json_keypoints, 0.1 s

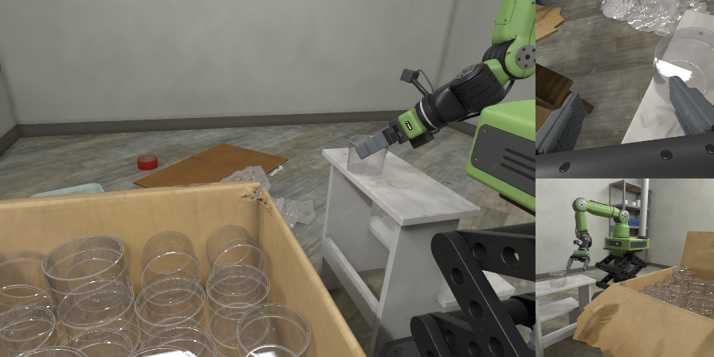R 460 76 602, 62 43 -66, 56 -83 0, 94. Camera -202 507 859, 87 -25 -42, -27 -96 3
{"arm": {"points": [385.7, 25.3, 681.3, 427.9, 123.5, 602.4, 492.3, 29.4, 602.1]}}

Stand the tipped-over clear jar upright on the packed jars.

{"arm": {"points": [404.2, -11.1, 679.8, 453.6, 83.5, 600.7, 511.3, -14.9, 601.3]}}
